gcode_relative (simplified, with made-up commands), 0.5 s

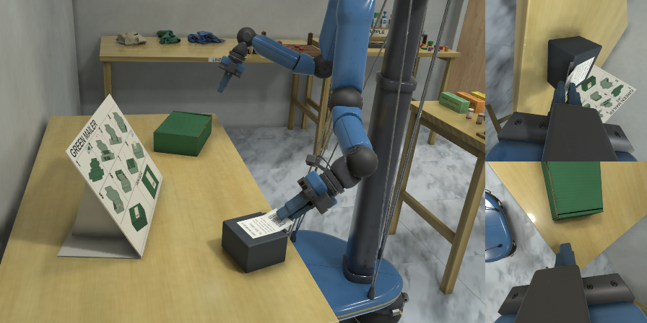R 504 -142 159, 37 25 -90, 93 -2 38, 0. L 221 655 90, 75 23 -62, 52 39 76, 9. Base. Camera 246 1654 671, 8 -91 -41, -99 -11 6

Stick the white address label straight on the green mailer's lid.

T2 G91 G1 X0.3 Y-0.2 Z10.7 A0.2 B-0.1 C0.0 S0.0
M100 (base) 0.2 0.1 -0.1
